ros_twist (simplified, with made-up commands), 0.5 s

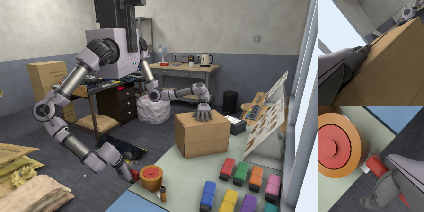R 234 -296 4, 29 87 -41, 11 -45 -89, 50, tips 15 14 124, 23 79 125, 5 79 125, -14 80 122, -35 80 109. L 494 34 136, 5 -45 -89, -10 89 -45, 31, tips 54 -104 74, 31 -145 95, 5 -155 100, -20 -145 95, -44 -123 85. Base. Camera 606 -1015 646, -31 88 -35, 95 32 -3

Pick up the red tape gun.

right_twist: {linear: {x: 0.000, y: 0.000, z: 0.000}, angular: {x: 0.00, y: 0.00, z: 0.00}}
right_gripper: {position: 0.007}
right_thumb: {thumb_x: 0.011, thumb_y: 0.079, thumb_z: -0.021}
right_index: {index_x: 0.000, index_y: 0.000, index_z: 0.000}
right_middle: {middle_x: 0.000, middle_y: -0.038, middle_z: -0.007}
right_ring: {ring_x: 0.004, ring_y: -0.039, ring_z: -0.007}
right_little: {little_x: 0.009, little_y: -0.038, little_z: -0.002}
left_twist: {linear: {x: 0.000, y: 0.000, z: 0.000}, angular: {x: 0.00, y: 0.00, z: 0.00}}
left_gripper: {position: 0.029}
left_thumb: {thumb_x: -0.003, thumb_y: 0.000, thumb_z: 0.000}
left_index: {index_x: -0.002, index_y: 0.004, index_z: 0.004}
left_middle: {middle_x: 0.000, middle_y: 0.001, middle_z: 0.001}
left_ring: {ring_x: 0.000, ring_y: -0.003, ring_z: 0.002}
left_little: {little_x: 0.000, little_y: 0.000, little_z: 0.000}
cmd_vel: {linear: {x: 0.000, y: 0.000}, angular: {z: 0.000}}
